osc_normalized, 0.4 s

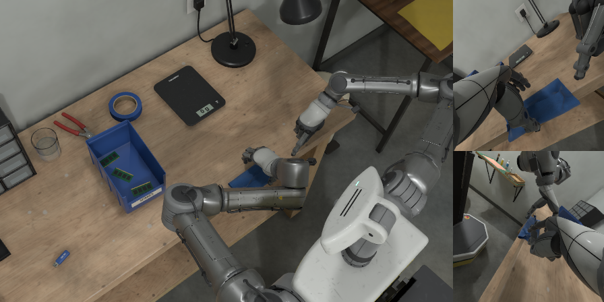R 449 -365 51, 1 18 -98, 3 98 18, 0, tips 27 86 102, 31 119 131, 5 43 71, -10 41 64. L 470 -188 43, 12 -1 -99, -99 8 -12, 83, tips 10 -1 134, 25 -100 136, 7 -101 135, -11 -101 131. Base. Camera -20 543 1586, 34 -38 -86, -68 -73 5

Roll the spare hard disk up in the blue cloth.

[0.000, 0.000, 0.000, 0.000, 0.000, 0.000, 1.00, 0.000, 0.000, 0.000, 0.000, 0.000, 0.000, 0.000, 0.000, 0.000, 0.000, 0.000, 0.000, 0.002, -0.014, 0.003, 0.005, -0.042, 0.000, -0.61, 0.000, 0.000, 0.000, 0.000, 0.000, 0.000, 0.000, 0.000, 0.000, 0.000, 0.000, 0.000, 0.000, 0.000, 0.000]
